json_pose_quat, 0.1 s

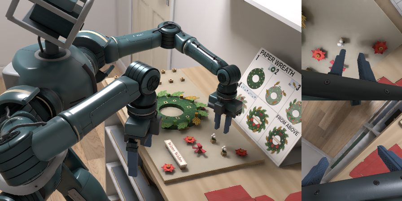R 363 -235 1150, 0 0 -100, 0 100 0, 110. L 518 281 937, 0 1 -100, 89 -45 0, 28. Base. Camera 585 -1037 1778, -21 84 -50, 96 26 3
{"right": {"position": [0.363, -0.235, 1.150], "rotation": [0.000, 0.000, -1.000, -0.001], "gripper": 0.110}, "left": {"position": [0.518, 0.281, 0.937], "rotation": [0.003, -0.852, -0.524, -0.002], "gripper": 0.028}, "base": [0.000, 0.000, 0.000]}

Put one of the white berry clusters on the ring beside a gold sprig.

{"right": {"rotation": [0.000, 0.000, -1.000, 0.000]}, "left": {"position": [0.517, 0.281, 0.938], "rotation": [0.002, -0.852, -0.524, -0.002]}, "base": [0.009, -0.017, -0.023]}
